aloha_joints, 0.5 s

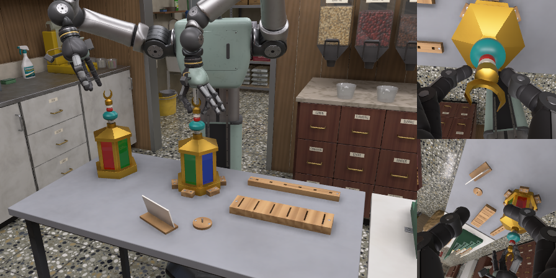R joints 146 68 -124 103 -78 31 -68, 521 -359 1242, 26 35 -90, -91 -22 -35, 40, tips 0 -30 145, 23 102 129, 0 28 147, -23 103 129. L joints 142 -1 -122 113 -42 37 -84, 405 -35 1131, 1 4 -100, -32 -95 -4, 33, tips 0 26 144, 23 -92 138, 0 -25 147, -23 -89 140. Torso joints 804. Base. Camera 1613 141 1489, -93 -10 -36, -10 99 -2
[2.485, -0.016, -2.129, 1.980, -0.733, 0.639, -1.474, 0.26, 0.000, 0.026, 0.144, 0.023, -0.092, 0.138, 0.000, -0.025, 0.147, -0.023, -0.089, 0.140, 2.549, 1.193, -2.159, 1.805, -1.368, 0.548, -1.190, 0.32, 0.000, -0.030, 0.145, 0.023, 0.102, 0.129, 0.000, 0.028, 0.147, -0.023, 0.103, 0.129, 0.804, 0.000, 0.000, 0.000]

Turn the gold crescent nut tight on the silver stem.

[2.357, 0.050, -2.016, 1.942, -0.920, 0.628, -0.421, 0.26, 0.000, 0.026, 0.144, 0.023, -0.103, 0.129, 0.000, -0.025, 0.146, -0.023, -0.101, 0.130, 2.549, 1.194, -2.159, 1.806, -1.368, 0.548, -1.190, 0.31, 0.000, -0.029, 0.145, 0.023, 0.102, 0.130, 0.000, 0.029, 0.147, -0.023, 0.102, 0.130, 0.804, 0.000, 0.000, 0.000]
